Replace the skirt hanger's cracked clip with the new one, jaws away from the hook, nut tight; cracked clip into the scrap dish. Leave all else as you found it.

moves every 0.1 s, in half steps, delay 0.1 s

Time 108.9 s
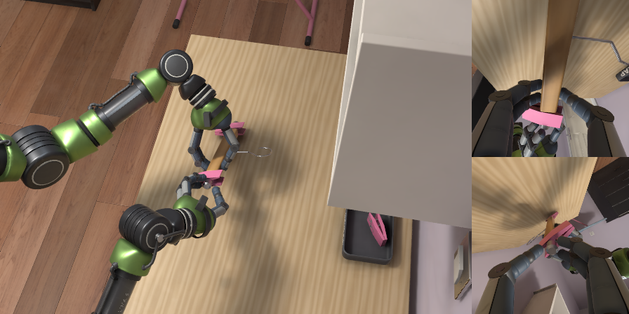C556 R474787425519546587414465537020t500481646i512518646m488518647e411791314 L477796445506581442598485490022t500520645i512482646m488481646e388762427

Rt500506500i500494500m500494500
Rt500501500i500494500m500494500
R500498500502500502500t500502499i500499499m500499499
R500498500502504508500t500510496i500493497m500493497
R500500498504508516500t500520491i500488494m500488494
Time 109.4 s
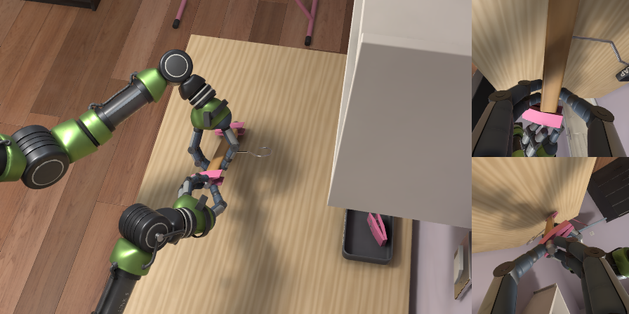C556 R474786425519546587414465537011t500485646i512514647m488512647e411791314 L477796445506581442598485490022t500520645i512482646m488481646e388762427

R498500498508518534500t500524487i500482492m500483492
R498500498512530556500m500483492
R496500498519544582500t500521489i500481492
R496500498523554602500
R496500498525560614500i500481491m500485493
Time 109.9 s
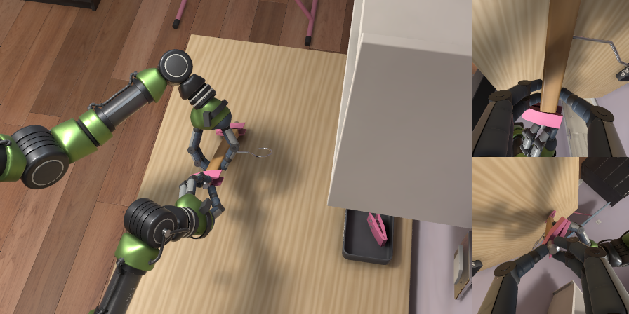C556 R474787425519546587441435547006t500489644i512514647m488510646e415790319 L477795445506581442598485490022t500520645i512482646m488481646e388762427

R496498496525560618500
R494498496525562620500
R494498498525562620500
R494498498527562620500
R494496498527562620500
